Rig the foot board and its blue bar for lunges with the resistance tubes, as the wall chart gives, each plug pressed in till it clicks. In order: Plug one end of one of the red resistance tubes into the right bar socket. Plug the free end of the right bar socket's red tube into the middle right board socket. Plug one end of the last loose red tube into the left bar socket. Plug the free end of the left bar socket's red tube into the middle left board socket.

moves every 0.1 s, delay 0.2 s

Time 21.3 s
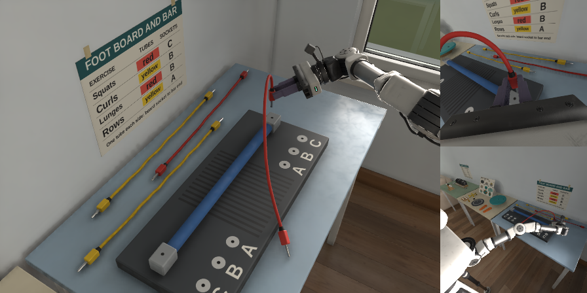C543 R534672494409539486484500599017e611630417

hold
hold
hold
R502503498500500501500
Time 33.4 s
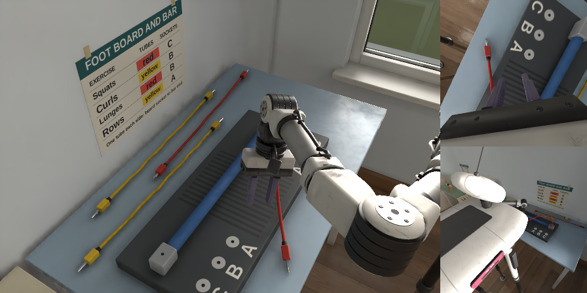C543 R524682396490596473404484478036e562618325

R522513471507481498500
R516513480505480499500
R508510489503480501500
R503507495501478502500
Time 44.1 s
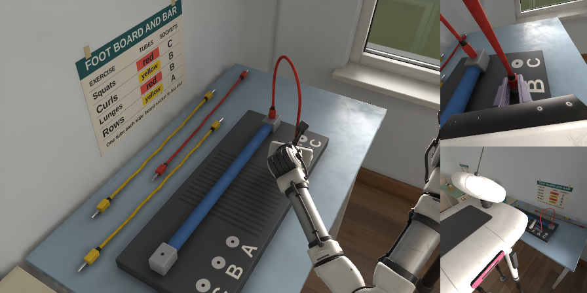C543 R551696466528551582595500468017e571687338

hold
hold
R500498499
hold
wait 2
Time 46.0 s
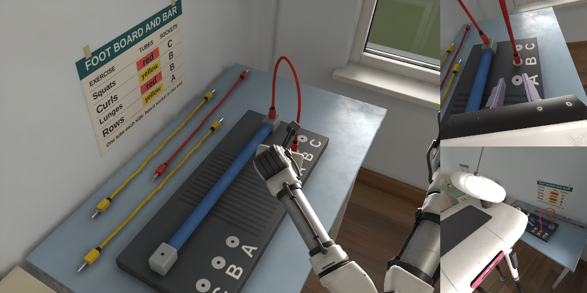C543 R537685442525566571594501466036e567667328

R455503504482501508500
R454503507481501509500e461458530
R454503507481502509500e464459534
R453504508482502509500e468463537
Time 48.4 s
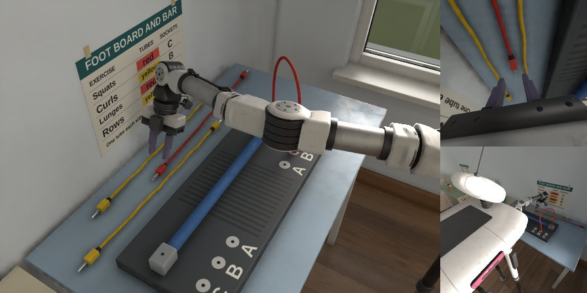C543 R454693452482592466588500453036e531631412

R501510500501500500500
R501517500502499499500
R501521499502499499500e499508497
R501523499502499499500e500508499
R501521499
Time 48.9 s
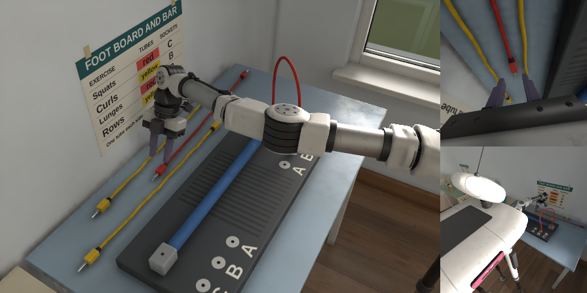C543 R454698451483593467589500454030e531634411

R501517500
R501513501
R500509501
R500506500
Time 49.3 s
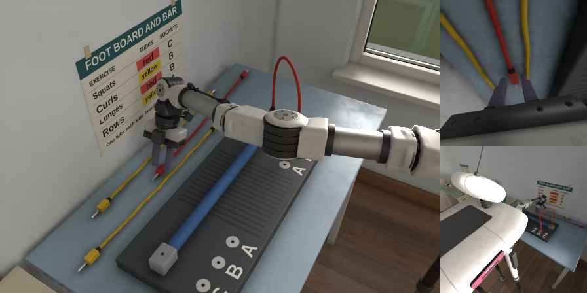C543 R455706451484593468589500454030e531638411

hold
hold
hold
R500500500501500500470
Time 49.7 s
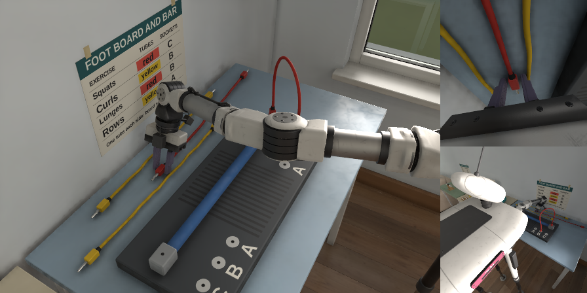C543 R455708451484593468589500454030e531639412

hold
R500500500500500500500
hold
hold
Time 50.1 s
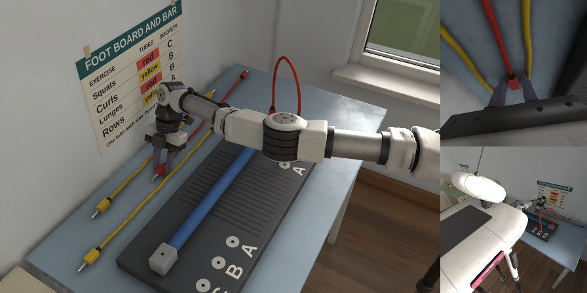C543 R455708451484594469589500454030e531638411

hold
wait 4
R500496500
R499491500501500500500
R499482499504499499500
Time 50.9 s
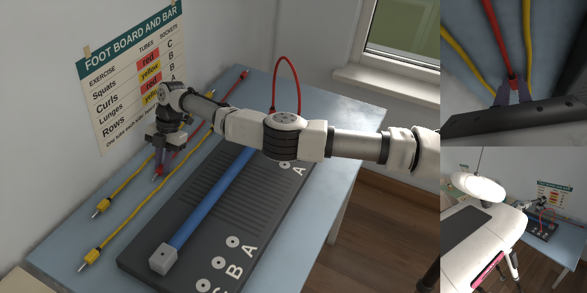C543 R455708451484594469589500454017e531638411

R499476496506498499500
R497473491509497498500
R495475486511497497500
R491478479515496497500
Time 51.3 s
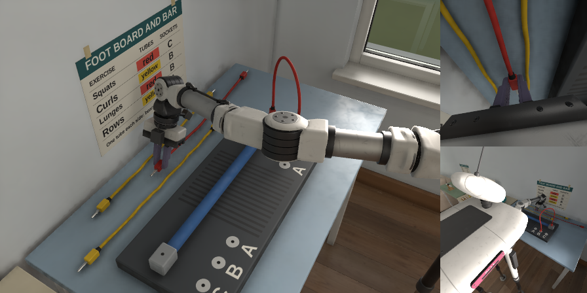C543 R454701451485595474590502456017e530634405

R490482474518495496500e498492461
R489485470519494496500
R488486471519494496500
R488487471519494496500
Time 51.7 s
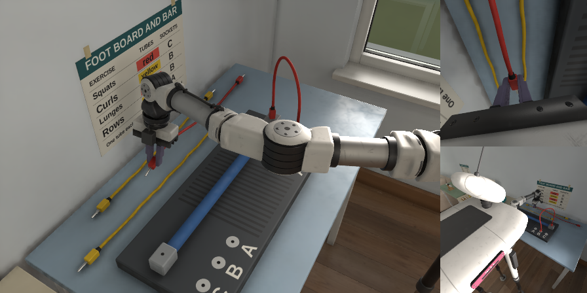C543 R451692442491599494592507462017e529631390

R488487470519494496500
R488487469519494496500
R488486470520495496500
R488486470520495496500
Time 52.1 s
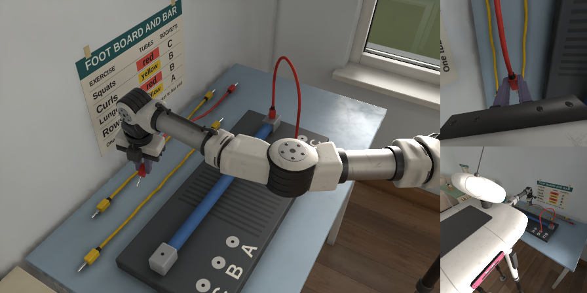C543 R446686430495598520596510473017e531634378

R489487470519494496500
R493487469519494496500
R499487467519494496500
R509488463519494496500e514512458
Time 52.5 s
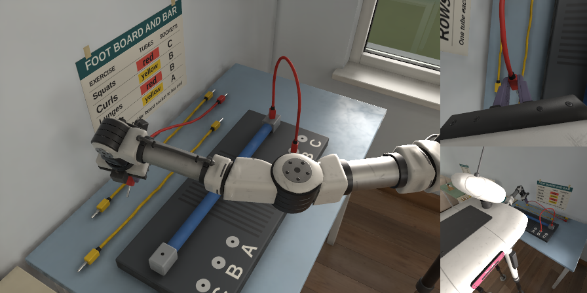C543 R442681417498589546598511483017e532636373

R518489460519494496500e520516445
R527489457519495496500
R532489457520495496500
R535490456520495496500
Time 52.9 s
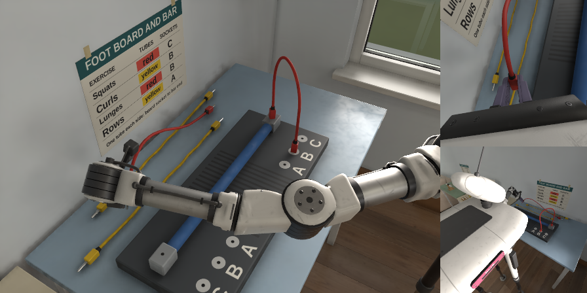C543 R446676402497574567599509495017e539642353

R535490456520495496500e538530456
R533492459518495496500e535526464
R529495464516496496500
R522501473513497497500
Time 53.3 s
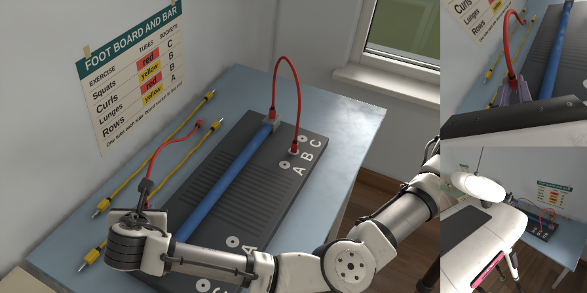C543 R460671384493553584600505505017e554655334

R514505482509498498500
R508507491
R503507497
hold
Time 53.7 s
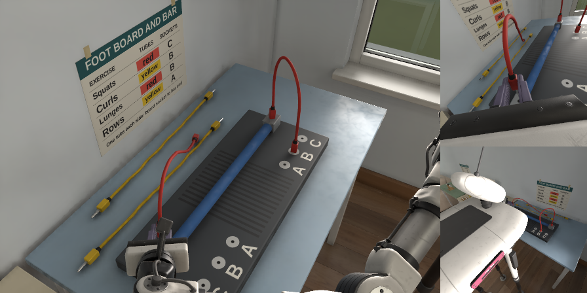C543 R468672374491540591600501509017e562662330

hold
R500500500501500500500
hold
hold
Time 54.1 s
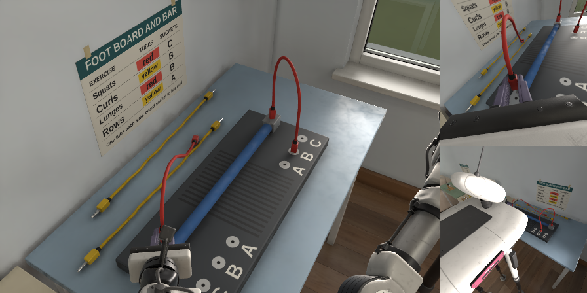C543 R468673374491540591600500509017e562662330

hold
R498502499
R497504497501500500500
R495507497
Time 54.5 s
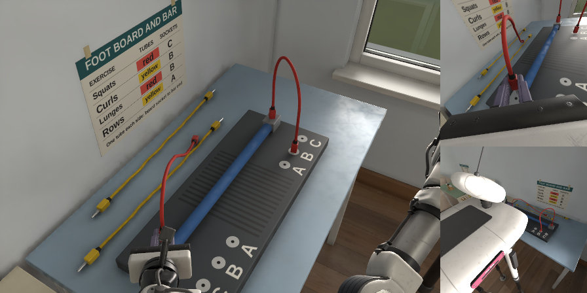C543 R468673373491539592600500509017e561663330

R495509497502500499500
R496509499
R498508500
R499507501
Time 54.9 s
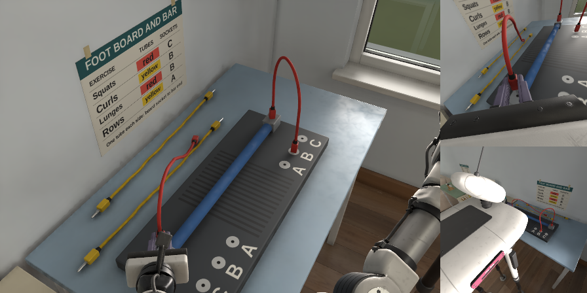C543 R466677372492537592600499509017e559663332

R500508500
R500507500
R500505500
R500502500
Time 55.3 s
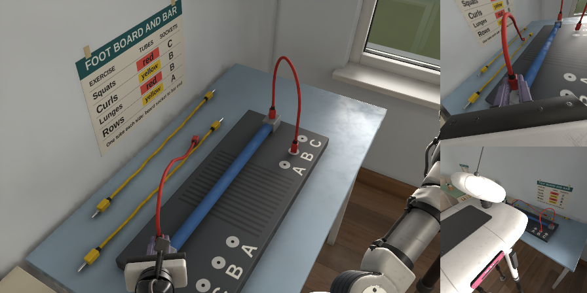C543 R466680372492537592600499509017e559664333

hold
hold
hold
hold
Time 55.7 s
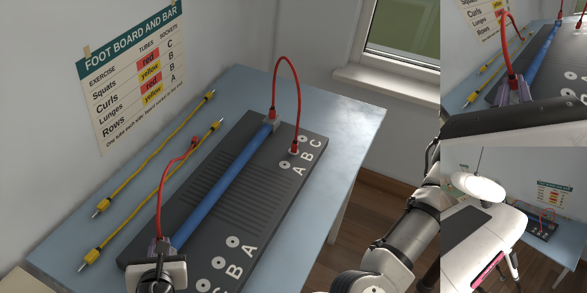C543 R466680372492537592600499509017e559664333

R500504501
R500507501
R500512500
R500516501
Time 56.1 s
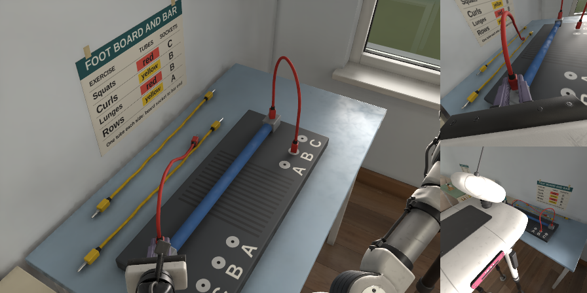C543 R466681372492537593600500509017e559665333

R500517501
R500520501e501503501
R500520501
R500517501
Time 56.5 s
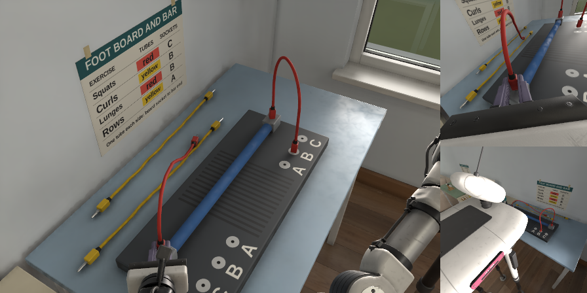C543 R466684372491536593600500509017e559666334

hold
hold
hold
R499512502
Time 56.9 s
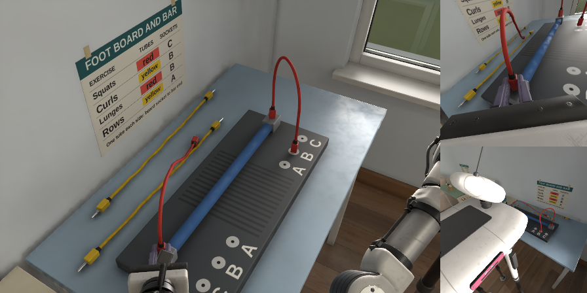C543 R466685372491534594600501509017e559666334

R499508502
R499503502
R500499502
R500498501
R500498501
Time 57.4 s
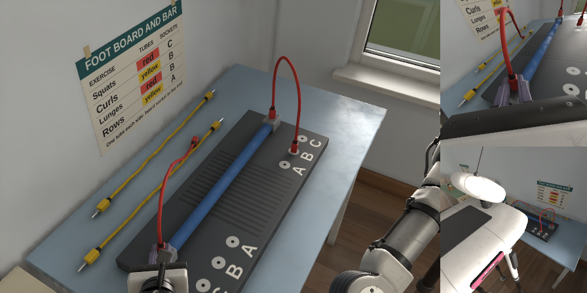C543 R466685372492536593600500509017e559666334

hold
hold
R500498501500500500519
hold
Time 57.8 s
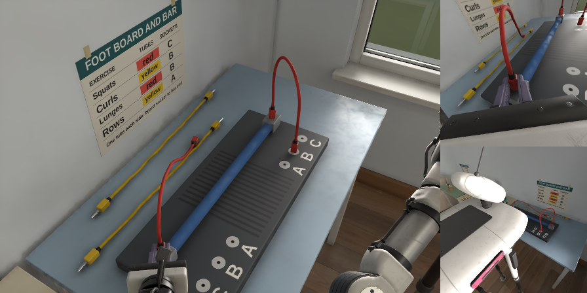C543 R466685372492537592600499509017e559666334

hold
hold
hold
hold
hold
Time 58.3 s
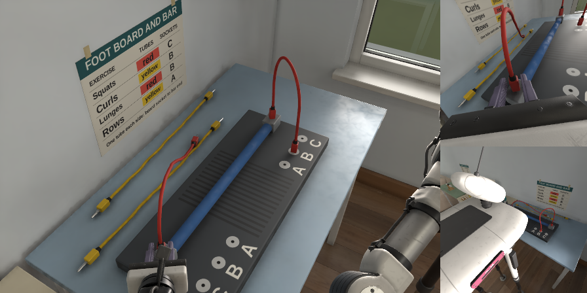C543 R466685373492537592600499509036e559666334

hold
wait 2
R500499496
R501497491
R502493483
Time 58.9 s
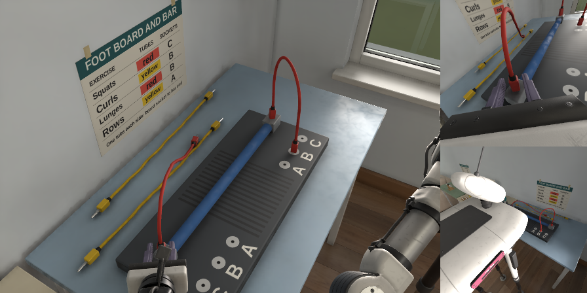C543 R466685372492537593600499509036e559665334

R503490477
R507488476499502501500
R514487481497504503500
R525487495495507505500e518498483
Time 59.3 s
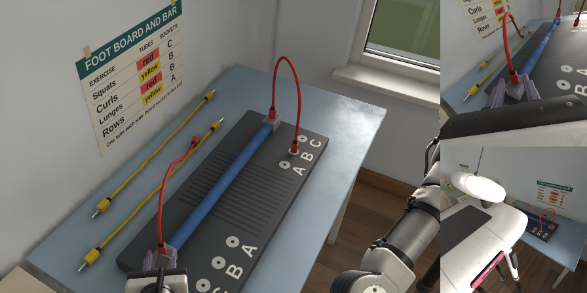C543 R468681364492537592600500509036e559662332

R535488509493510507500e526504479
R543489521492513509500
R547489528491514510500
R549489532490515510500
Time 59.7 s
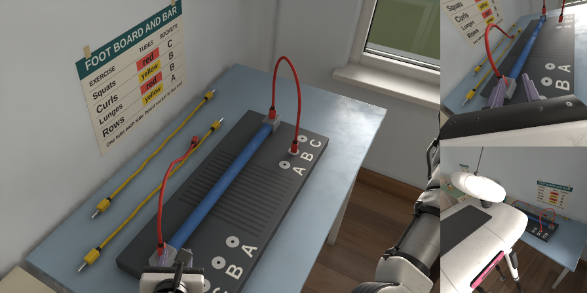C543 R480676366499545589599510496036e569663325

R547491533490515510500e522504488
R538493536490516510500
R526496540491516510500
R511501547491516510500
